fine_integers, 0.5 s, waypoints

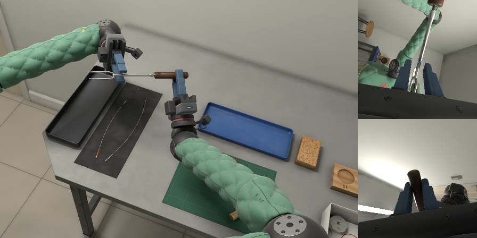R 835 -465 251, 82 29 49, 38 36 -85, 18. L 770 -318 282, -88 -45 12, 19 -12 97, 24. Camera 55 -527 1018, 63 3 -78, 16 -98 9
83539,-46517,25127,-8280,7334,-9123,1840,76950,-31836,28154,13839,-6754,-10435,2359

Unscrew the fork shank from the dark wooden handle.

83548,-46477,25095,-8262,7338,-9076,11,76759,-31935,28729,22746,-13263,-6697,2359
